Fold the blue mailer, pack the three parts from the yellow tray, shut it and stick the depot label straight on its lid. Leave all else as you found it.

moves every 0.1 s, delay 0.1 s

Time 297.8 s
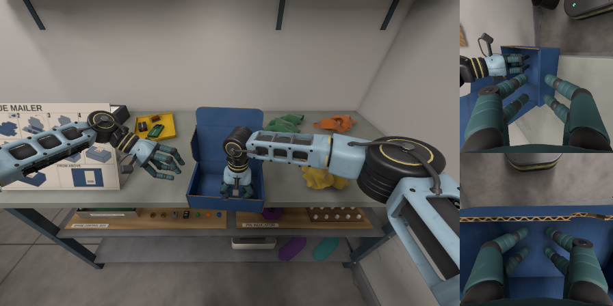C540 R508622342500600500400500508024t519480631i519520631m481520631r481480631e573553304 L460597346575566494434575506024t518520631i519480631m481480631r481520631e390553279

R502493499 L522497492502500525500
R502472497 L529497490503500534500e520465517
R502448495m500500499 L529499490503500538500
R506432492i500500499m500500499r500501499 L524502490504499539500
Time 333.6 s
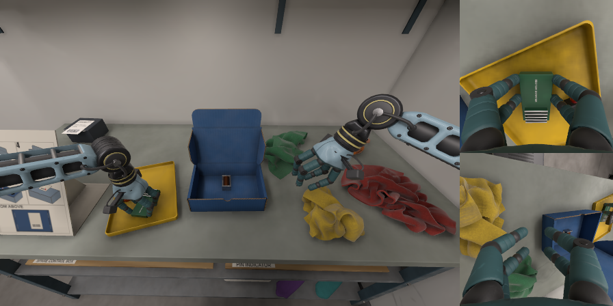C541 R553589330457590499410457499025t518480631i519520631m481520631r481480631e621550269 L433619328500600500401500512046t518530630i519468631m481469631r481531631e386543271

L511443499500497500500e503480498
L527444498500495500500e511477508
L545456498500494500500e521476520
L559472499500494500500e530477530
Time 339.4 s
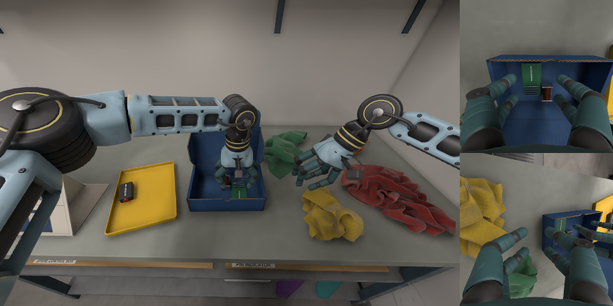C541 R553589330457590499410457499025t518480631i519520631m481520631r481480631e620550269 L502597337500600500400500499060t518538631i519462631m481462631r481538631e433530299

L422498498e438496481
L421500498499497501500e441498477
L421500498499494501500
L422500499499491501500
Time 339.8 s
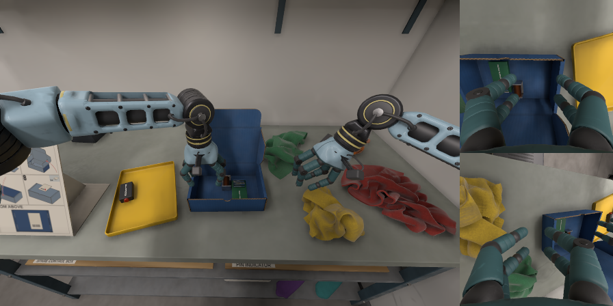C541 R553589330457590499410457499025t518480631i519520631m481520631r481480631e621551269 L478595337501600500400501497060t518538631i519462631m481462631r481538631e413529291

L421500500500488501500
L421501502500487501500
L421501503500486501500
L422501505499486501500
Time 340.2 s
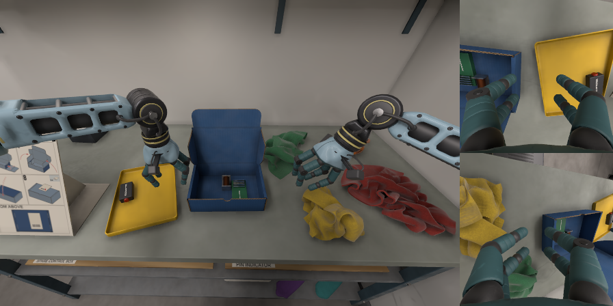C541 R553589330457590499410457499025t518480631i519520631m481520631r481480631e621550269 L452595337501600501401501485060t518538631i519462631m481462631r481538631e397532281

L422502506499486501500
L422506507499485501500e477510475
L426510507500486501500
L442519505500488501500
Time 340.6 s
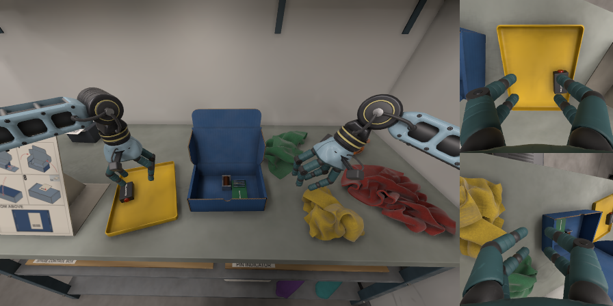C541 R553589330457590499410457499025t518480631i519520631m481520631r481480631e621551269 L427596340501600500405501469060t518538631i519462631m481462631r481538631e388536272

L461526503500492501500
L480528501
L492524500
L498515499
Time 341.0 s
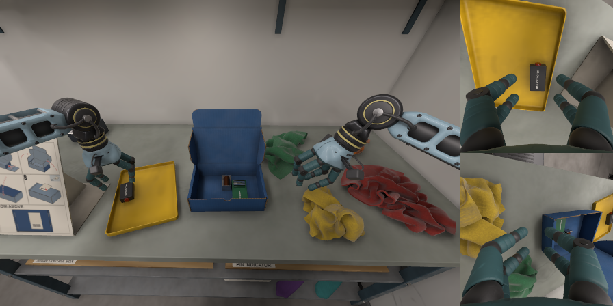C541 R553589330457590499410457499025t518480631i519520631m481520631r481480631e621550269 L415604341501600500408500461060t518538631i519462631m481462631r481538631e387540270

L500507499
hold
hold
hold
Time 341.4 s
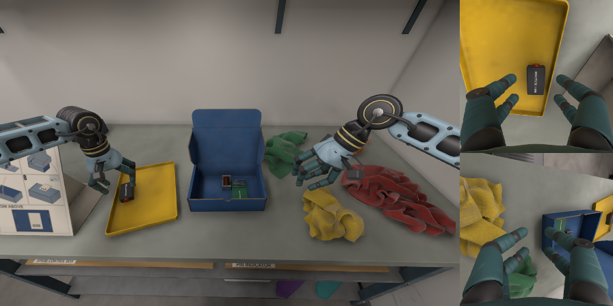C541 R553589330457590499410457499025t518480631i519520631m481520631r481480631e621550269 L414607341500600500408500460060t518538631i519462631m481462631r481538631e386540271

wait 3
L501499499
hold
hold
L501504498500501500500t500495500i500505500m500505500r500495500
L502510498500502500500
L501516498t500495500i500505500m500505500r500495500
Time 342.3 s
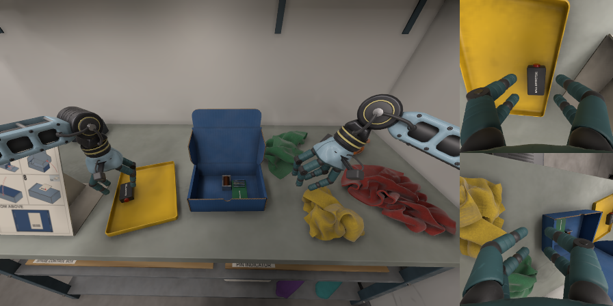C541 R553589330457590499410457499025t518480631i519520631m481520631r481480631e621550269 L415608341500600500408500461054t518534631i519465631m481465631r481535631e386541271

L501519499t500499500i500502500m500502500r500498500
L500520499t500495500i500508499m500508499r500492499
L500519499t500500501i500501500m500501500r500499500
L500515499t500493499i500510498m500511498r500490498
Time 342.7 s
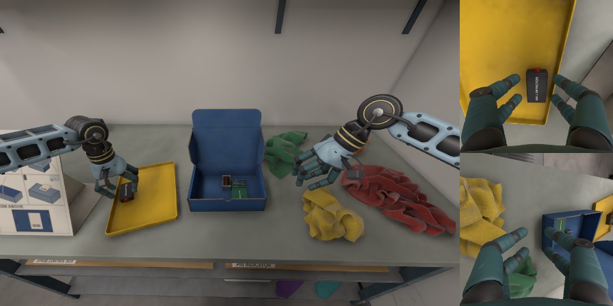C541 R553589330457590499410457499025t518480631i519520631m481520631r481480631e621550269 L415615341500600500408500462045t518531631i519470631m481470631r481530631e387542272

L501511499t500501500i500499500m500499500r500501500
L502507500r500502501
L504506500t500503501i500496501r500504501
L504506500
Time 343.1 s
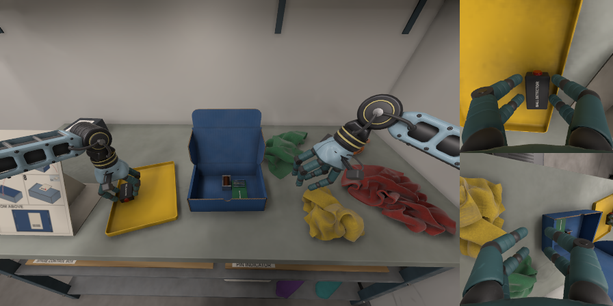C541 R553589330457590499410457499025t518480631i519520631m481520631r481480631e621550269 L415618341500600500408500462045t518531631i519470631m481470631r481530631e387543273

L504506500
L502505500
L501504500
hold
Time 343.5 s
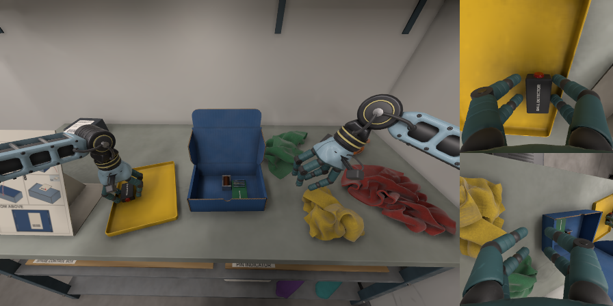C541 R553589330457590499410457499025t518480631i519520631m481520631r481480631e621550269 L416620342500600500408500462047t518532631i519469631m481470631r481531631e388544274

L500501499
hold
hold
Lt500494499i500505500m500505500r500495500
hold
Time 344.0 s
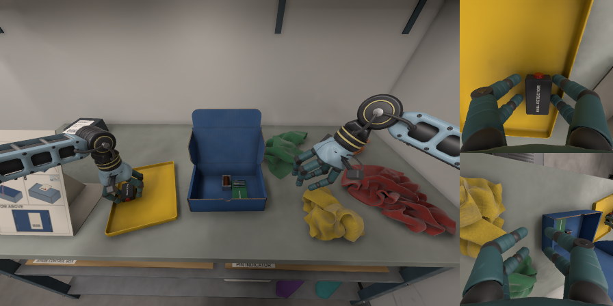C541 R553589330457590499410457499025t518480631i519520631m481520631r481480631e621550269 L416621342500600500408500462045t518531631i519470631m481470631r481530631e388544274

Lt500495500i500505500r500495500
Lt500495500i500505500m500504500r500495500
Lt500498499i500505499m500504499r500495499
Lt500492497i500514496m500514496r500486496
Lt500486495i500524492m500523492r500477492
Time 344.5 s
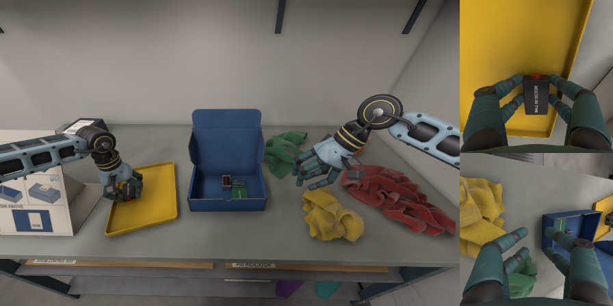C541 R553589330457590499410457499025t518480631i519520631m481520631r481480631e621550269 L416621342500600500408500462037t518526631i519473631m481474631r481526631e388544274

Lt500485495i500525491m500525491r500476491
L500495499m500524492
L500489499t500486496r500477492
L501473499500502500500
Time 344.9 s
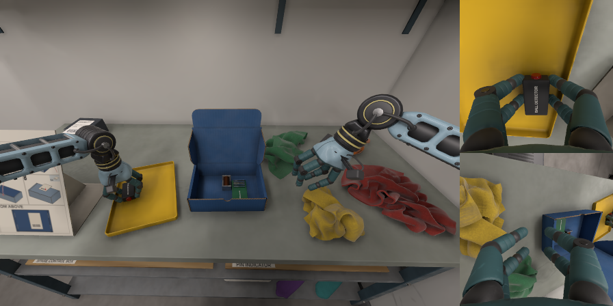C541 R553589330457590499410457499025t518480631i519520631m481520631r481480631e621550269 L416620342500600500408500462034t518525630i519474631m481475630r481525630e387544273

L503453498500506500500
L516442496500511500500e502480496
L535446491500515500500e507478502
L555459487500518500500
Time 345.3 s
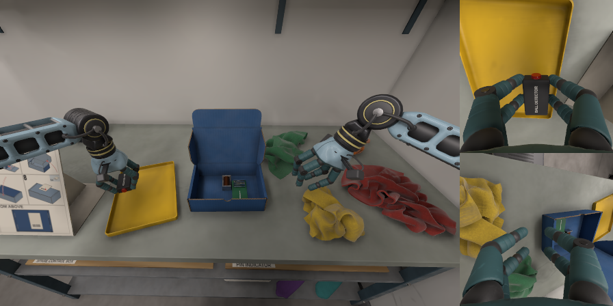C541 R553589330457590499410457499025t518480631i519520631m481520631r481480631e621551269 L421604341500600500404500471034t518525630i519474631m481475630r481525630e388539272

L568475484500519500500
L574486485500518500500
L577492486500517500500
L578496490499513500500e537486532
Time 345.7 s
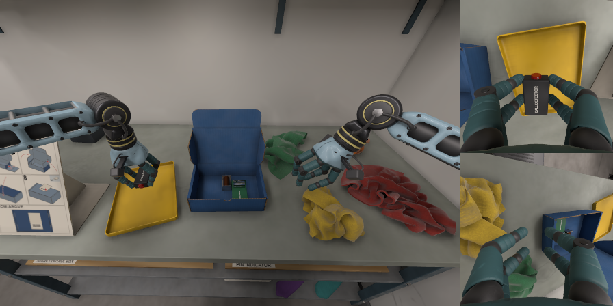C541 R553589330457590499410457499025t518480631i519520631m481520631r481480631e621551269 L443597336499600500400499491034t518525630i519474631m481475630r481525630e394534278

L579498493e545486535
L580500497500504499500
L580501500
L573503503
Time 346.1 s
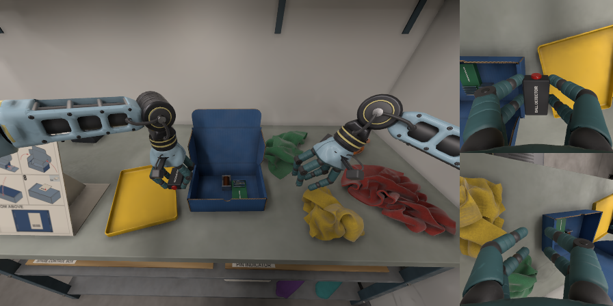C541 R553589330457590499410457499025t518480631i519520631m481520631r481480631e621550269 L469597336499600500400499499034t518525630i519474631m481475630r481525630e409529289

L563504504
L547506505
L532508506
L518508505
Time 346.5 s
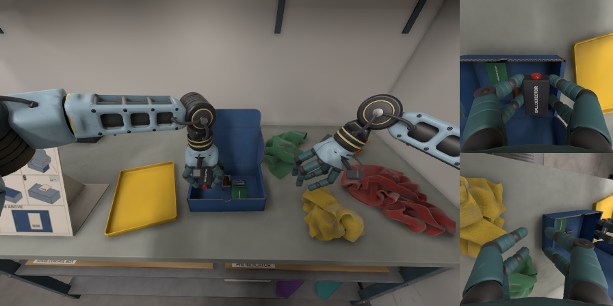C541 R553590330457590499410457499025t518480631i519520631m481520631r481480631e621550269 L487599337499600500400499499034t518525630i519474631m481475630r481525630e423530296

L508505503
hold
hold
hold
hold
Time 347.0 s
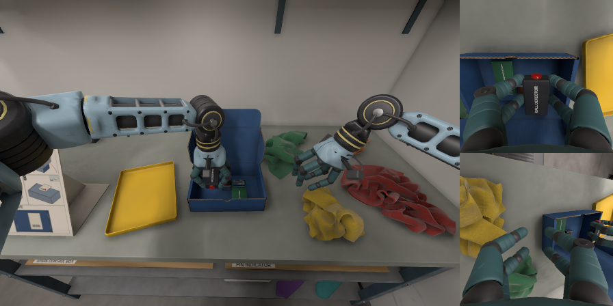C541 R553589330457590499410457499025t518480631i519520631m481520631r481480631e621550269 L489600339500600500400500499034t518525630i519474631m481475630r481525630e426531297

hold
hold
L498500499
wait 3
L499510499
L499521499
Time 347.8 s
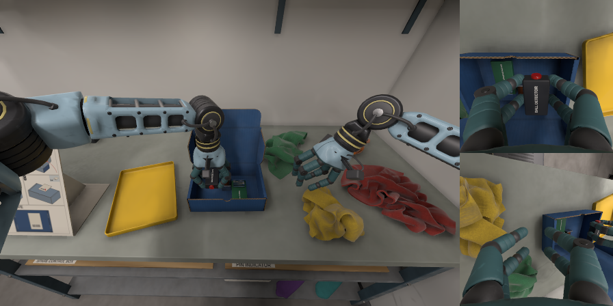C541 R553589330457590499410457499025t518480631i519520631m481520631r481480631e621551269 L489601339500600500400500499034t518525630i519474631m481475630r481525630e425531297

L499532499
L499536499
L499537498
L500534498
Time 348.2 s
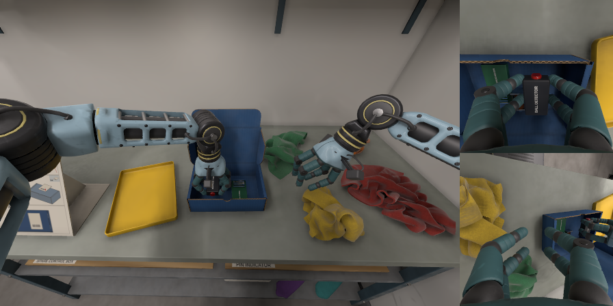C541 R553589330457590499410457499025t518480631i519520631m481520631r481480631e621550269 L489612339500600500400500499034t518525630i519474631m481475630r481525630e426536299

L500527498
L499519499
L499512499
L499506499
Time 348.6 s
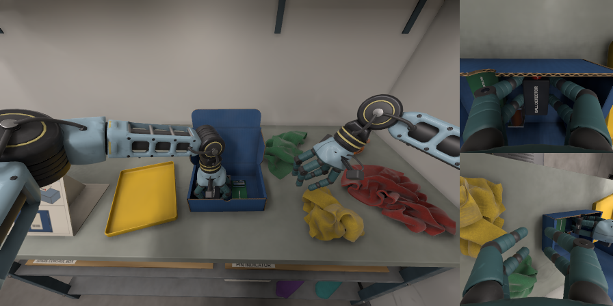C541 R553589330457590499410457499025t518480631i519520631m481520631r481480631e621550269 L489620338500600500400500499034t518525630i519474631m481475630r481525630e427540300

hold
hold
hold
R492483499505483495500 Lt500490497i500519494m500518494r500482494
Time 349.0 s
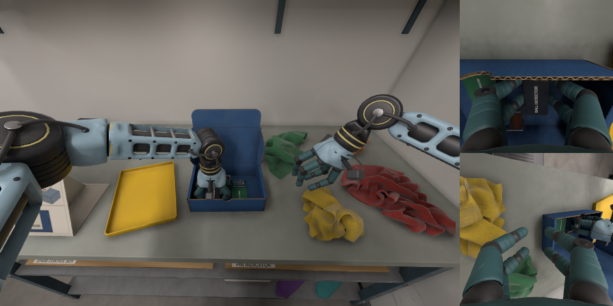C541 R553589330457590499410457499025t518480631i519520631m481520631r481480631e621550269 L489621338500600500400500499034t518525630i519474631m481475630r481525630e427540300

R484466500509467491500 Lt500497500i500506499m500506499r500494499
R476454502513453488500 L499493499t500501500i500499500m500499500r500501500
R470452503514449486500 L498484500t500503500i500497500m500497500r500503500
R466455504514448486500 L499466499t500504500i500496500m500496500r500504500
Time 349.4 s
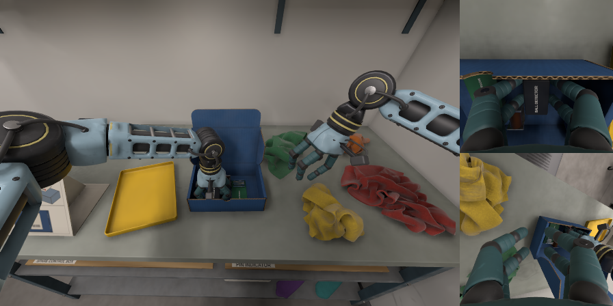C541 R547577331470595494416470455025t518480631i519520631m481520631r481480631e613545279 L489619338500600500400500499038t518527630i519472631m481473631r481527631e427539300

R463458505515448486500 L499450499
R460462507515448486500 L499440498i500497500m500497500e498472491
R460466508514451487500e453470525 L499440498t500502500r500502500e499474491
R471477506510465490500e465475515 L499457499m500498500
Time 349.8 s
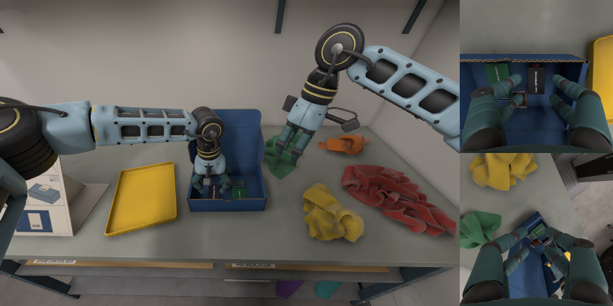C541 R535564334488599498454492412025t518480631i519520631m481520631r481480631e598536290 L489602338500600501400500499045t518530630i519469631m481470631r481530631e425531297

L500476499
R495496500 Lt500501501r500501500
hold
hold
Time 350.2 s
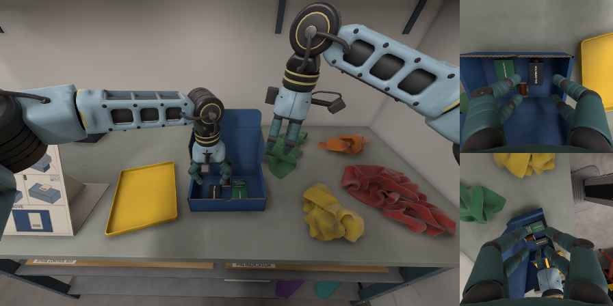C541 R532561335493600501469499405025t518480631i519520631m481520631r481480631e594532292 L489596338500600500400500499047t518532631i519469631m481469631r481531631e426529296

hold
R485491503505483496500e483487504 L489497493t500488500i500511500m500511500r500489500
R471482508509466492500e467478507 L480495488500500499500t500494499i500509499m500509499r500491499
R459477513512453489500e455475509 L471495488500500491500t500496500i500504500m500503500r500497500
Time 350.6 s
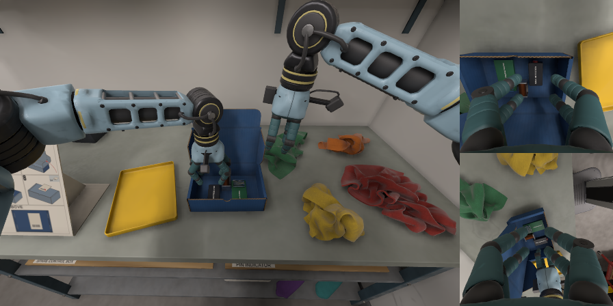C541 R528559336496600504483503401025t518480631i519520631m481520631r481480631e589529292 L486595337500600500400500499033t518524631i519475631m481475631r481525631e422528295

R454477515512448488500e453474505 L467496492500500483500t500496500i500505500m500504500r500496500
R454480517512447489500e454479504 L467498496500500475500m500503501
R456482518512446489500 L469499498500500472500
R459485519512446490500 L470500499500500471500t500495499i500507499m500507499r500493499
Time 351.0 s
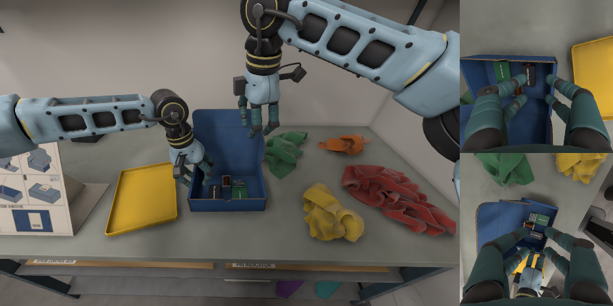C541 R514552342503599517543514411025t518480631i519520631m481520631r481480631e575522294 L477594335524597501403524499026t518521631i519479631m481478631r481522631e404533287

R461488520512446490500 L471500499500500471500t500486495i500520493m500520493r500480493
R464491521511446490500 L471503499500500470500t501500500i500499500m500501500r500499500
R467493523511446490500 L473506499500500470500t500504501i500495501
R471495524511446490500 L477512500500500470500i500490503
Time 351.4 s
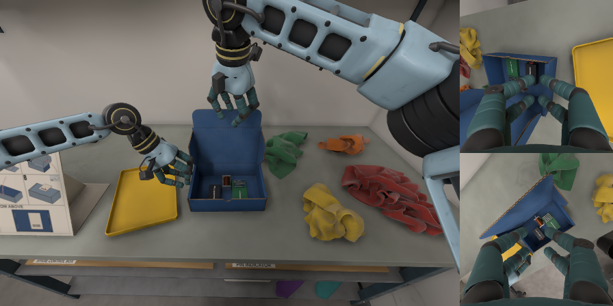C541 R501549349500596529588514454025t518480631i519520631m481520631r481480631e564521295 L468595335555583500417555499016t519517630i519485629m481485630r481515629e389545276

R475497525511448491500 L482517501500500471500r500505502
R479500528509461494500 L491521502500500478500
R483503530506477497500 L499522502501500487500
R489504528503490499500 L504519501m500499500
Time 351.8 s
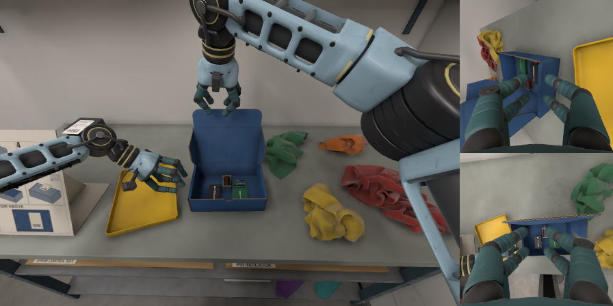C541 R493549359492593536600508501025t518480631i519520631m481520631r481480631e556523296 L464601336576565500435576499023t518520631i519480631m481481631r481520631e385553270

R494504522 L505515500
R498503513 L504509499
L502504498500500500500
hold
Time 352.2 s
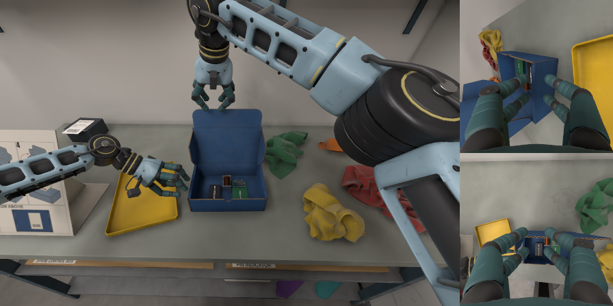C541 R491550365491593537600508504025t518480631i519520631m481520631r481480631e550525296 L465605336577564501436577500024t518520631i519480631m481480631r481520631e385555270

L501500499
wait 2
L501499499
R502499499
R503499498 L503498499
hold
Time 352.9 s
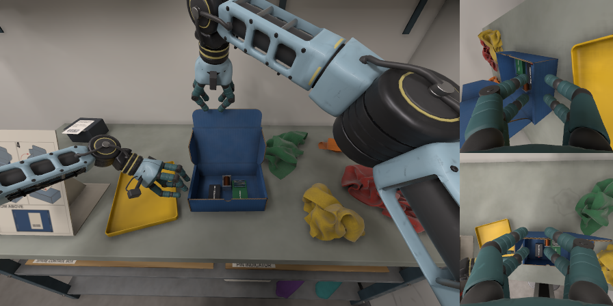C541 R491550365491592537600508504025t518480631i519520631m481520631r481480631e550525296 L465605336577564501436577500024t518520631i519480631m481480631r481520631e385555271

hold
hold
hold
R502499495 L501504499
R502501493 L502509499
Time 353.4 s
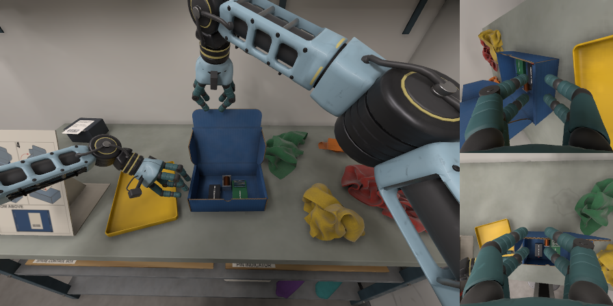C541 R492550365491592537600508504025t518480631i519520631m481520631r481480631e551525296 L466605336577564501436577500024t518520631i519480631m481480631r481520631e385555271

R502512497501500500500 L503512499
R501524504502500500500 L503512499
R501530508506500500500 L503512499
R501529508512500500500 L502511500
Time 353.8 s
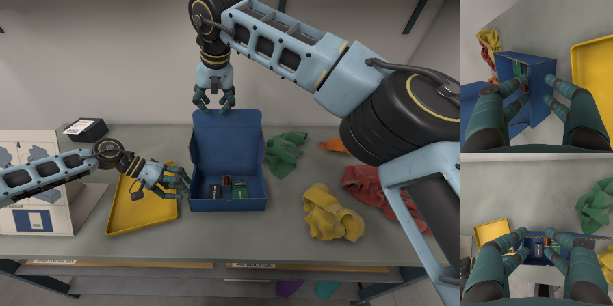C541 R492554365491592538600508504025t518480631i519520631m481520631r481480631e554527298 L466609336577564501436577500024t518520631i519480631m481480631r481520631e386556272

R502520503522500500500 L502507499
R502511497530500501500
R502505492537500501500
R501504489540499501500 Lm500503500
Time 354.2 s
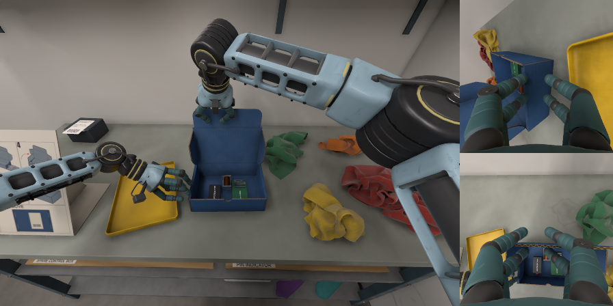C541 R492560367492579561600506505025t519479631i519520631m481520631r481480631e566527298 L466611337577564501436577500026t518520631i519478631m481478631r481520631e386557272

R501505488540499501500t500501500 Li500503500
R501507486539498501500m500501501 Lm500504500
R500510485537499501500 Li500504500
R500513483533499500500t500501499 Lm500505499
